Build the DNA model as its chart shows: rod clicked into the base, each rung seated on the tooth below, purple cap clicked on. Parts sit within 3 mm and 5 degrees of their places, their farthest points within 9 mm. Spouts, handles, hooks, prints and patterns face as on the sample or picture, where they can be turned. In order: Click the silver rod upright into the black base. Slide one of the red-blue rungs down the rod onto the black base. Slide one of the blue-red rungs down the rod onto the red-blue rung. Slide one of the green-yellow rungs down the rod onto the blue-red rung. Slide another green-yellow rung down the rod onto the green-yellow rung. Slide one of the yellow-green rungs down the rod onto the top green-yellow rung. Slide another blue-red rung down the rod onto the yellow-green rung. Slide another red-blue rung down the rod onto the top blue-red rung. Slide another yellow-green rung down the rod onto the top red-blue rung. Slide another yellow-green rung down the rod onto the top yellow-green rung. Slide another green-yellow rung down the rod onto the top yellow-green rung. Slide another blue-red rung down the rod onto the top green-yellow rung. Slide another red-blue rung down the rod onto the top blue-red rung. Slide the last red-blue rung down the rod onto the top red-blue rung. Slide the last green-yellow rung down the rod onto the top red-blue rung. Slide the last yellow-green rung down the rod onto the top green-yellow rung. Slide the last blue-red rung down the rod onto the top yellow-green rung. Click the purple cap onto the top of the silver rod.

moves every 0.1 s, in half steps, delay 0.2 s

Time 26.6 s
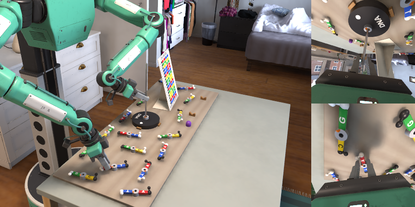C529 R459689464536593507480500598021e371575443 L494658553580554526469500595021e499585603

R499500502500498500479 L453486497499500502500e487496479
L457486514496500509500e500490496
L469486537494500519500e522490529
L484490563493498527500e543492567
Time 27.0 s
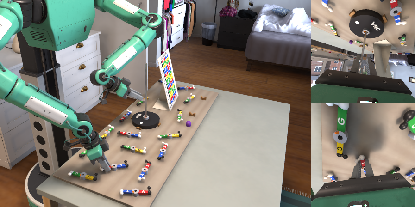C529 R459690464536593507479500598012e372575443 L486656552579556525469500595021e497585601

R499496506 L495490578490500533500e552472581
R500486504 L500490587488500534500e557454594
R498472504 L501490590489498536500e553462610
R499452506 L502490590489498536500e547474629
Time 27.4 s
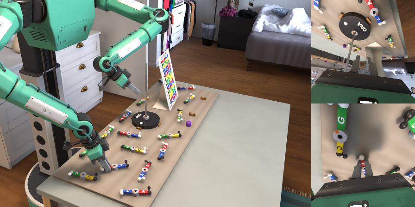C529 R459689464536593507479500598012e372575443 L484654565566572521470500595021e505582612

R503432514498496499500 L505488589489500535500e538478638
R511418535498488499500 L505490580491500531500e525492635
R518410554500482500500 L505492570493500527500e512500623
R524410565502480501500 L504494547494500519500
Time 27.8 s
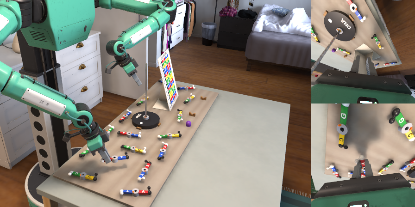C529 R460676467536593508476501597012e367570442 L484652585543589514469500595021e516575645

R526414570500478500500 L503496529495500511500
R527416575500474500500e527472498 L501498513
R526418576500474500500e537472501
R528418577500474500500e541470500
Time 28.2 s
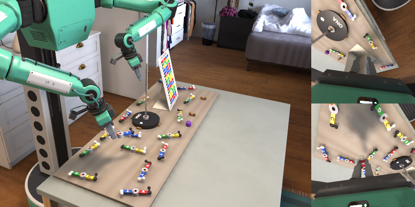C529 R465658481534593514460501592012e370564442 L485651592534593510469501595021e516574659

R528418577502474501500 L498498504
R527418579502474501500 L498498504
R527418579501474498500
R528420577501474498500
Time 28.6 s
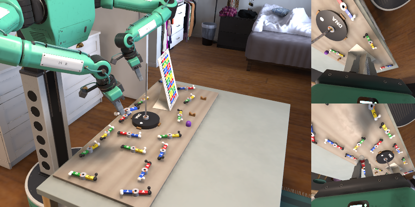C529 R472641497530593521443500582012e378558443 L485651592534593511469500595021e516575659

R528420577500474500500e565464515
R529420580500474500500e570458519
R529422580500474500500
R527424584500474500500
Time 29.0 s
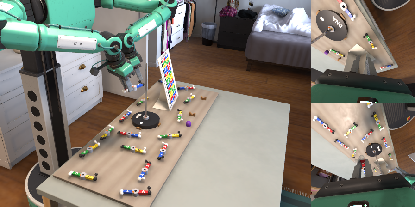C529 R477626511527593525431500572012e387553444 L485651592535593511469500595021e516575659

R529430584500474500500
R530440587500472500500
R532454588501474498500e582478542
R529480584501478498500e578486542
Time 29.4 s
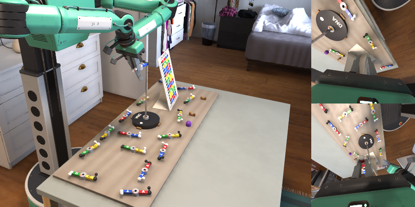C529 R484610530520593530416500555012e406545451 L485651592535593511469500595021e516575659

R525502574500482500500e570502539
R515514550500488500500e549512528
R509516525501494498500e528512516
R501510509
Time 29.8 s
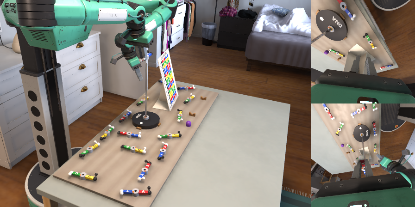C529 R490609546516593533410500543012e420543459 L485651592534593511469500595021e516574659

hold
hold
hold
hold
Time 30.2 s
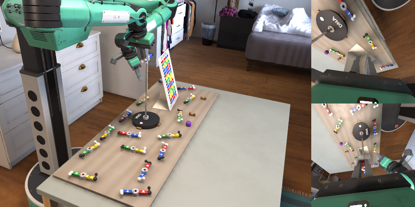C529 R490610547517593533409501542012e421544459 L485651592534593511469500595021e516574659

hold
R498506499500498500500 L497498501499500502513
R496512498
R496518500
R497522501
R497528501
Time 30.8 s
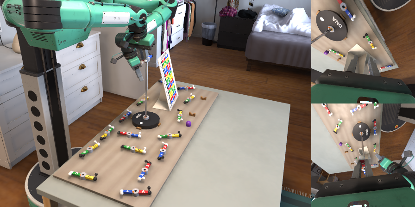C529 R490612546516593533409501542012e421546459 L485651592534594510469500595034e516574659

R497534501
R497550501e509522504
R499564502
R499580502
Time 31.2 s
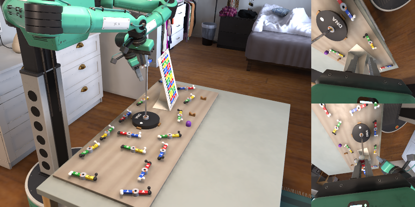C529 R490618546516593533409501542012e421548459 L485651592534594510469500595034e516574659

R500588500
R498592499e516546509
R497594501
R499594502 L499500502
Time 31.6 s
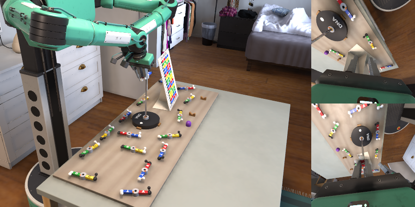C529 R490636546516593534409500541012e424559460 L485651592534594510469500595034e516574659

R499594502498500499500
R498590499
R498592499e511552516
R499590502e512550518
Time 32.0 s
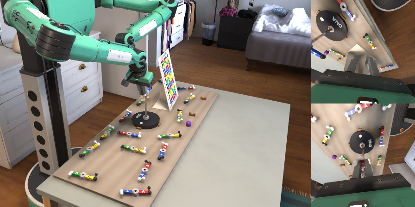C529 R490654546516593533409501541012e426567462 L485651592534594510469500595034e516574659

R499586502e511550520
R497572501e506544516
R497554501e505534513
R498534499e504524511
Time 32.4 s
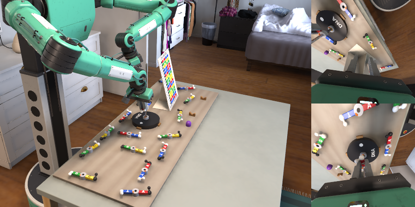C529 R490676546516593533409501541012e428580467 L485651592534594510469500595034e516574659

R498520499e503514508
R499506502
R499502502500500500510
hold
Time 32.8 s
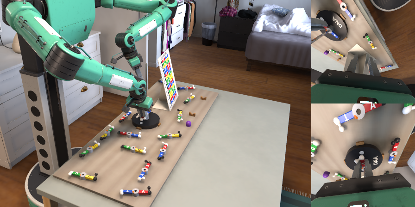C529 R490682546516593533409501541012e429583468 L485651592534594510469501595034e516574659

L499498502502500501500
R497498501
hold
hold
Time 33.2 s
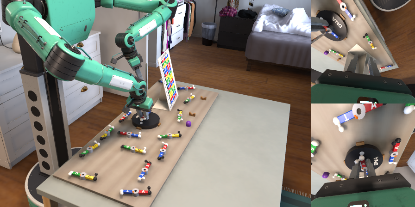C529 R490683546516593533409501541022e429583468 L485651592533594511469500595034e516574659

R497496501 L498500499
R497486501 L498502495
R498474499 L497502488501500498500
R498462499 L495504481500502496500
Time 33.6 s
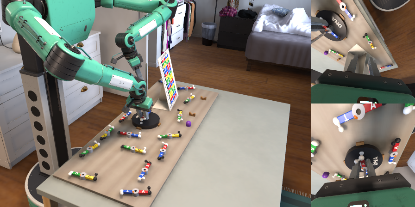C529 R490682546516593533409501541022e429583468 L485651592533594511469500595034e516574659

R495452496500502500500 L495506476500502496500
R486458481500510500500 L495510467502504496500
R475470463502516501500e466476468 L494512458502506494500
R462482442502526501500 L491516446501506492500
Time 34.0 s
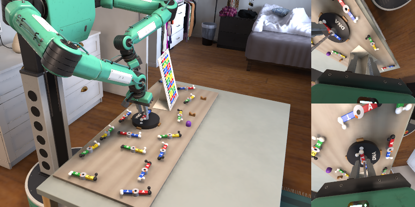C529 R489673545517593532410501544022e426578464 L485653586536593511471500596034e516576652

R453490427502532501500 L491518440501506492500e490510428
R447496421500536500500 L490520437501508492500
R448500419500538500500 L491518435501508492500
R448502419499538502500 L490520437501508492500
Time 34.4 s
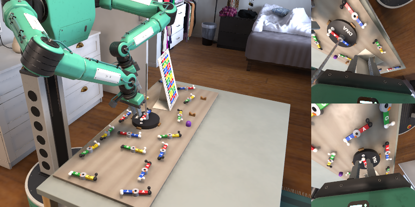C529 R481671532522593530420500560022e416575457 L484657576541591511475500597034e515579641

R448504419499538502500 L492520438502508490500
R447504421500538500500e412496471 L492520438502508490500e477512433
R448504419500538500500e413494475 L492518438499508491500e474510434
R448504419500538500500e413494480 L492518438499508491500e473510441
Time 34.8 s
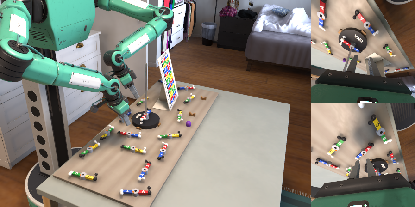C529 R470672515529593522440500580022e397576448 L482661562547587510480499598034e510582626

R447504421500538500500e413496484 L492520438501508492500e469514441
R448502419500538500500e415492490 L492520438499506491500e466514442
R446502418500538500500e418490493 L492520438499506491500e465514444
R447502421500536500500 L491522440499508491500e464514447
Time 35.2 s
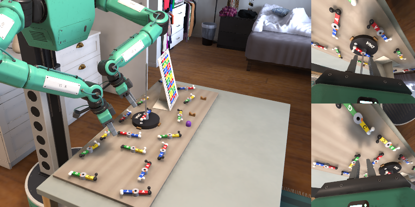C529 R459673497535593514464500593022e377574444 L481666548553584509486499599034e504585613

R447504421500538500500 L491522440499508491500e461516448
R448504419498538499500 L493522440499508493500e459516449
R446504418497538501500 L492524442501508494500e459518454
R446506418500538500500 L494524449501506494500e459518458
